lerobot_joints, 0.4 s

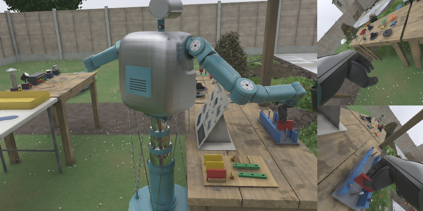R joints -19 51 36 77 89 -70 -72, 310 -593 109, 4 -4 -100, 85 53 2, 6, tips 15 35 124, 21 55 126, 4 56 125. L joints -47 53 62 131 71 -71 7, 302 479 269, -1 1 -100, -100 0 1, 24, tips 15 -27 124, 21 -66 125, 4 -66 125. Torso joints 369. Base. Camera -1071 -901 655, 72 61 -32, 63 -77 -4
{"right_j1.pos": -19.3, "right_j2.pos": 51.1, "right_j3.pos": 36.0, "right_j4.pos": 77.1, "right_j5.pos": 89.2, "right_j6.pos": -70.3, "right_j7.pos": -72.0, "right_grip.pos": 6, "right_thumb_x.pos": 14.8, "right_thumb_y.pos": 35.0, "right_thumb_z.pos": 123.7, "right_index_x.pos": 20.9, "right_index_y.pos": 54.9, "right_index_z.pos": 125.8, "right_middle_x.pos": 4.0, "right_middle_y.pos": 56.5, "right_middle_z.pos": 124.9, "left_j1.pos": -47.2, "left_j2.pos": 52.5, "left_j3.pos": 62.1, "left_j4.pos": 130.5, "left_j5.pos": 70.7, "left_j6.pos": -70.6, "left_j7.pos": 6.7, "left_grip.pos": 25, "left_thumb_x.pos": 14.9, "left_thumb_y.pos": -26.9, "left_thumb_z.pos": 123.9, "left_index_x.pos": 21.0, "left_index_y.pos": -66.2, "left_index_z.pos": 125.3, "left_middle_x.pos": 4.1, "left_middle_y.pos": -66.3, "left_middle_z.pos": 125.1, "t1.pos": 369.3, "forward.pos": 0.0, "left.pos": 0.0, "turn_left.pos": 0.0}

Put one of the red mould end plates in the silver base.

{"right_j1.pos": -19.0, "right_j2.pos": 51.0, "right_j3.pos": 35.7, "right_j4.pos": 76.8, "right_j5.pos": 89.1, "right_j6.pos": -70.0, "right_j7.pos": -72.4, "right_grip.pos": 0, "right_thumb_x.pos": 16.7, "right_thumb_y.pos": 45.6, "right_thumb_z.pos": 120.2, "right_index_x.pos": 20.3, "right_index_y.pos": 46.7, "right_index_z.pos": 122.8, "right_middle_x.pos": 4.3, "right_middle_y.pos": 53.2, "right_middle_z.pos": 123.4, "left_j1.pos": -47.2, "left_j2.pos": 52.5, "left_j3.pos": 62.1, "left_j4.pos": 130.5, "left_j5.pos": 70.7, "left_j6.pos": -70.6, "left_j7.pos": 6.7, "left_grip.pos": 26, "left_thumb_x.pos": 14.7, "left_thumb_y.pos": -26.8, "left_thumb_z.pos": 123.9, "left_index_x.pos": 21.0, "left_index_y.pos": -66.0, "left_index_z.pos": 125.2, "left_middle_x.pos": 4.0, "left_middle_y.pos": -66.2, "left_middle_z.pos": 125.2, "t1.pos": 369.4, "forward.pos": 0.0, "left.pos": 0.1, "turn_left.pos": 0.0}
